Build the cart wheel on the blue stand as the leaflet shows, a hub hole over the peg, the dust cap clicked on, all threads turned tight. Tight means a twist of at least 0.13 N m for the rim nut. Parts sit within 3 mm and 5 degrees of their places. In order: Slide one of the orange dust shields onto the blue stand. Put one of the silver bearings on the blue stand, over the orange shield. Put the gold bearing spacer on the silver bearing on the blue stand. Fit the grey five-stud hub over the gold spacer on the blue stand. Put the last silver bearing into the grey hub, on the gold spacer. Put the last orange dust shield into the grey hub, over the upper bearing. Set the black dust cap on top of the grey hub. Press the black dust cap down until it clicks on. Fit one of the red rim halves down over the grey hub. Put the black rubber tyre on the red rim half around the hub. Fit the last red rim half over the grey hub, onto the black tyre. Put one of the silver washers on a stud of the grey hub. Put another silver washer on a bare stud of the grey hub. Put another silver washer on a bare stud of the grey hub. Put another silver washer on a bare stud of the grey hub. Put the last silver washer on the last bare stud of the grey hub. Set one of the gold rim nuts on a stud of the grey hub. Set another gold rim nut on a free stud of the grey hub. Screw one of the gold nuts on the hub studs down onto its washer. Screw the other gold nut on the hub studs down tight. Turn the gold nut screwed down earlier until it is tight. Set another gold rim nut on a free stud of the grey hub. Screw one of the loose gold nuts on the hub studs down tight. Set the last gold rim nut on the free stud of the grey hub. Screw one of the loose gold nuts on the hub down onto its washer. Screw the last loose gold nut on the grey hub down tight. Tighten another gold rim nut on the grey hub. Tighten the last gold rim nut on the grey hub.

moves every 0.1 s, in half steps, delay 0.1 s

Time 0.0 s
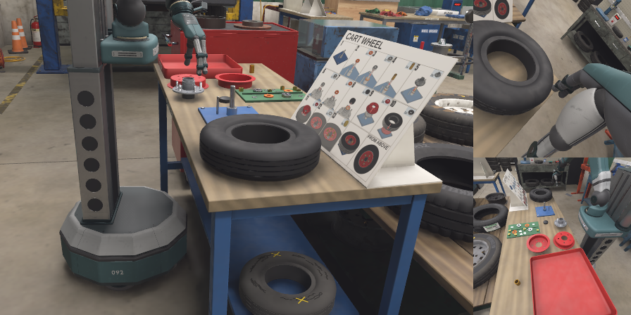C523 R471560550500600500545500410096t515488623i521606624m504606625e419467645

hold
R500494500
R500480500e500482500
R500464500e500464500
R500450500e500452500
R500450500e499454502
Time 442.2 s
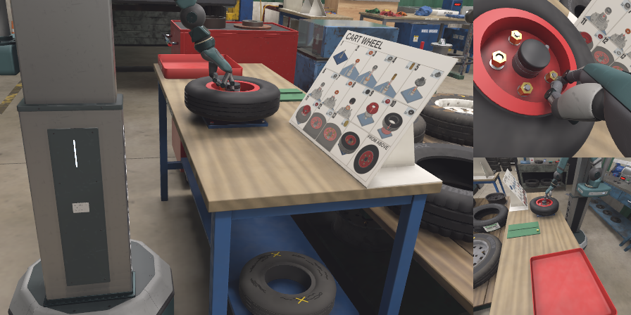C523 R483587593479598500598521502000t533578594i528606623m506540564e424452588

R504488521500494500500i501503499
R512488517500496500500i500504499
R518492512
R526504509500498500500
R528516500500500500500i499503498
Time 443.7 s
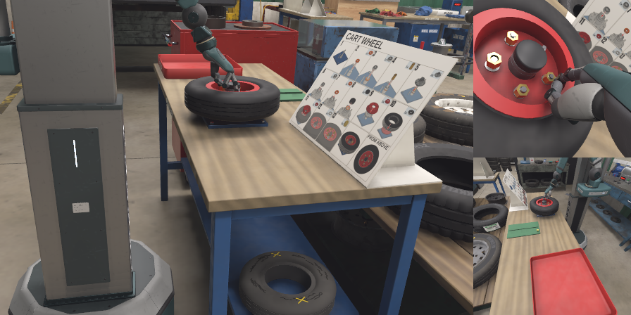C523 R483588592479598500598521501000t533578594i526613620m506540564e424452587

R494494523i502493502
R503488525500492500500
R512488523i503500500
R519492515500496500500i502503499
R525504507i501504499
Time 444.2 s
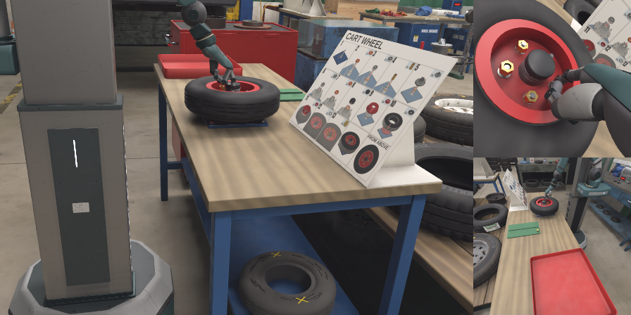C523 R484586596479598499598521505000t533578594i528605623m506540564e423452589

R529514503i500505499
R519516492500502500500i500504499
R511510480500504500500i500503499
R499502476500506500500i499502499
R492500478500506500500
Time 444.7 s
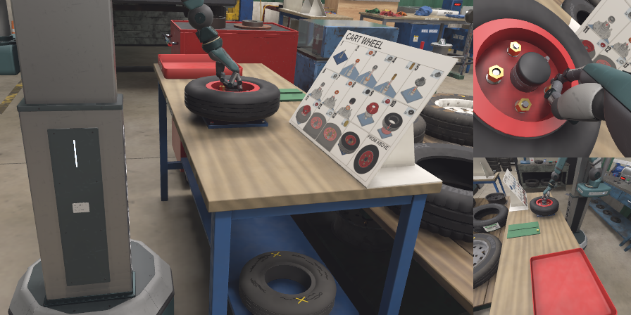C523 R488588594480598499598520503000t533578594i530613620m506540564e427454588

R485500483
R482500488500502500500i499497501
R478500495i499496502
R477500502i500495502
R480500512500498503500i501494502
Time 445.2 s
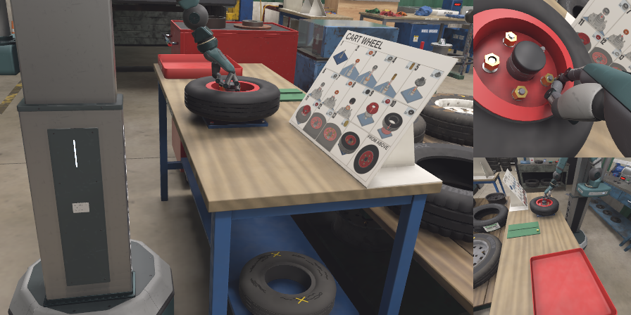C523 R484588591480598500598520501000t533578594i527612621m506540564e425453587

R486498517499496502500i502495501
R495494522500494500500
R503490525500492500500i503497501
R513488526i504500501
R520492516500496500500i503501500
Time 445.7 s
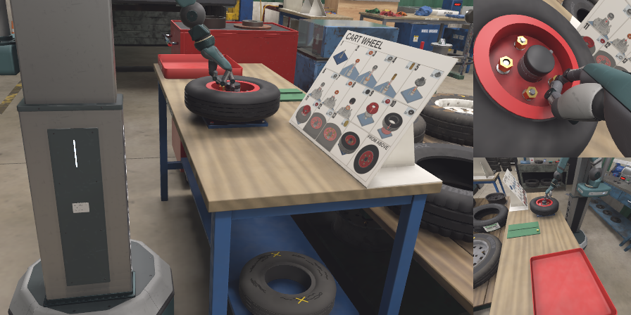C523 R483586596479598499598521504000t533578594i527605623m506540564e423452589

R526504509i503503499
R529514503
R520514491500502500500i500504499
R508506481500504500500i499503499
R499500476500506500500i498503499
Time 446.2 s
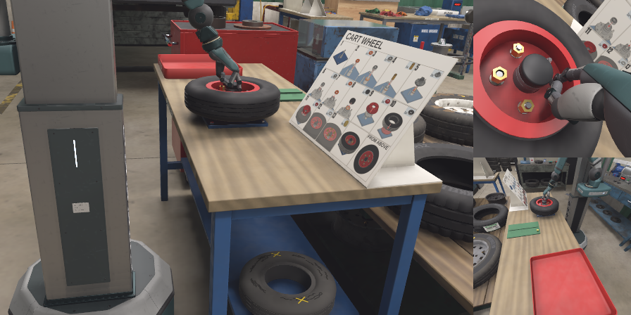C523 R489588596479598499598521505000t533578594i532609621m506540564e427454589

R491500477500506500500
R485500483500504500500i497499501
R479500488
R477500494i498495502
R476500501i500494502
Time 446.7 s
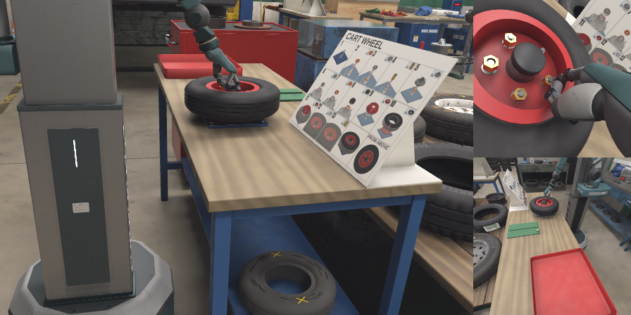C523 R485588591479598500598521501000t533578594i527615620m506540564e425453587

R478500511500498500500i501493503
R483496517500496500500i502496501
R489484514
R494472508i502500500
R497460503i501503499
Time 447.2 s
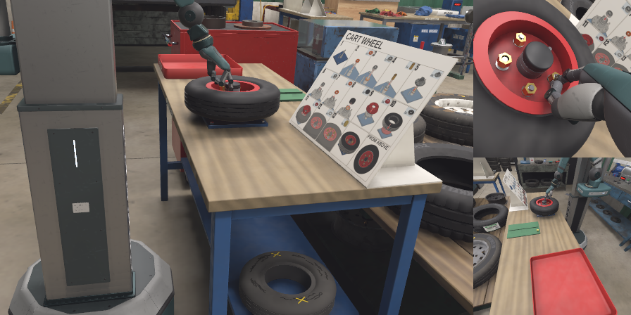C523 R481585593479598499598521503000t533578594i529607622m506540564e421450588

R499456502
R500470500
R500488500
hold
hold
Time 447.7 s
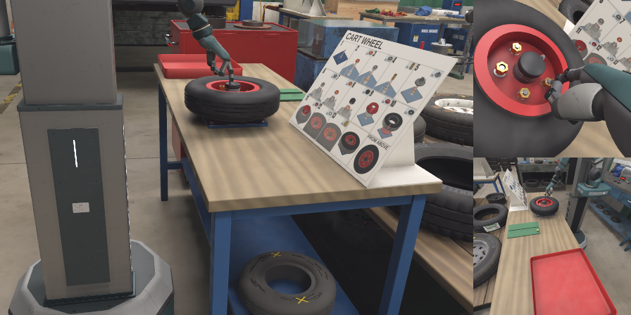C523 R481579593479598499598521503000t533578594i529610621m506540564e416448588

R500486500
R500474500
R500478500
hold
hold
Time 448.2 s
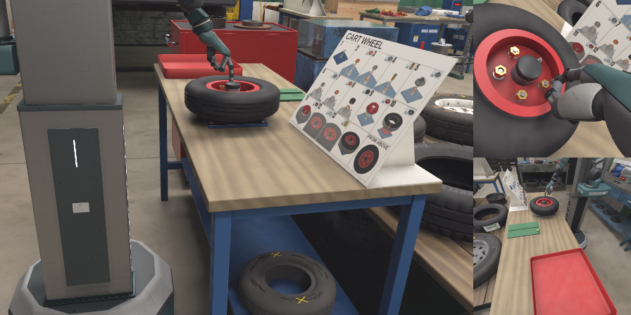C523 R481575594479598499598521503000t533578594i529610621m506540564e413446588

R502500501
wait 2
Rt500498502i499500500
Rt498485515i495499501m500500501
Rt493453531i491498502m500501505
Rt486426528i491496502m501501506
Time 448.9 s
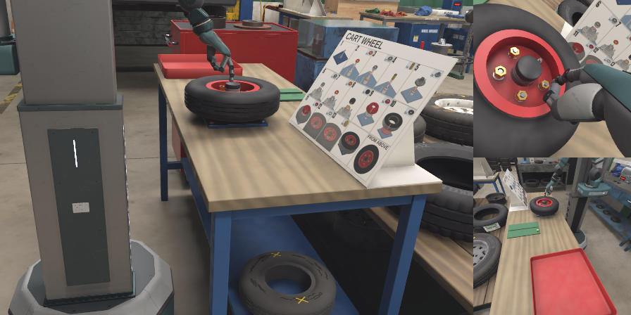C523 R481575594479598499598521503000t532564609i525610622m506540566e413446588

Rt487431516i492496502m501503508
Rt488449500i494497501m500503506
Rt493474495
Rt496488497
hold
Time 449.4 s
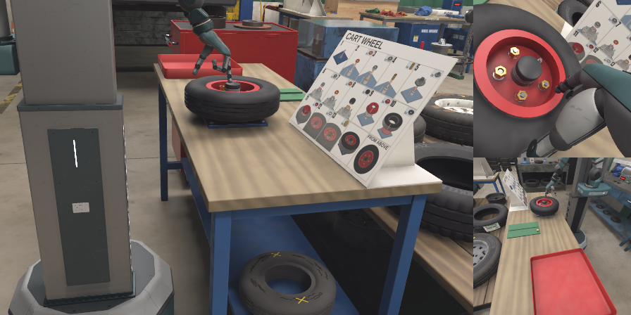C523 R481575594479598499598521503070t516490623i515606624m506544574e413446588

R513500503501500496500t500515501i500489502
R538498508500498487500t500516501
R563502515501496480500t500514501i500487501
R582510520500496474500t500511500i500489500
R577518519502496476500t500513500i500490500
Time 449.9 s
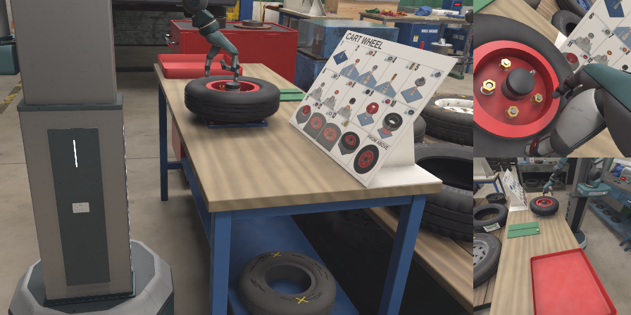C523 R493576596491600499599509505047t515505625i515590626m506544574e419449589

R555524514501498483500t500513500i500489500
R529522508502500488500t500511500i500489500
R510512503t500509500i500489500
R502504501t500508500i500488500
Rt500505500i500492500
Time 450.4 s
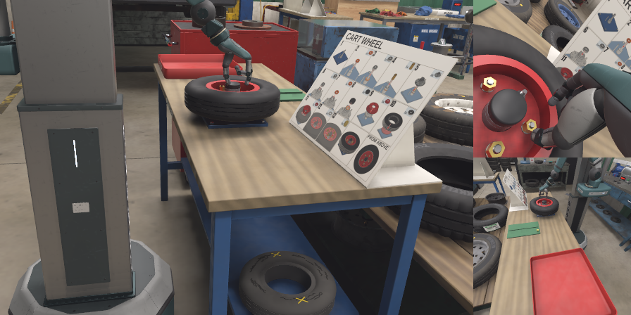C523 R501580598500600500600500506022t515522625i515574626m506544574e425453590

Rt500507498i500491498m500500499
Rt500504500i500496500m500500501
Rt500509498i501489498m500500499
Rt501517495i502481494m500500497
Rt500502500i500497500m501500500
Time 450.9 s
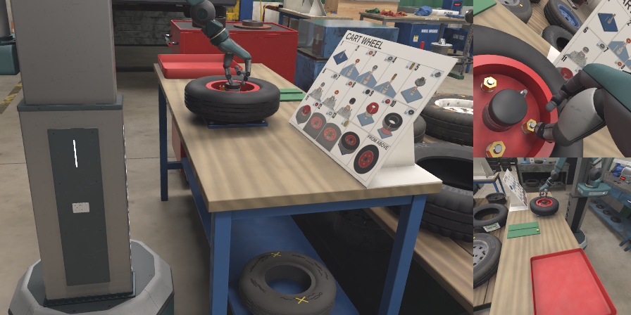C523 R501580598500600500600500506003t516533623i516559623m506544573e425453590

Rt500494502i499508502m500500502
Rm500500502
hold
hold
R498516499
